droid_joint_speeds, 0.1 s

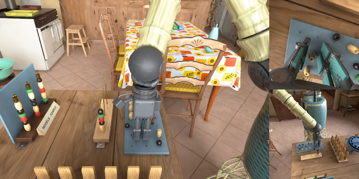R joints 148 23 31 130 -53 -45 66, 543 -115 25, 0 0 -100, -6 -100 0, 28. Torso joints 466. Camera 613 266 427, -10 -84 -54, -100 9 4

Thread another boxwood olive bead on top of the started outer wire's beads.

[0.00, 0.00, 0.00, 0.00, 0.00, 0.00, 0.00, 0.89, 0.000]
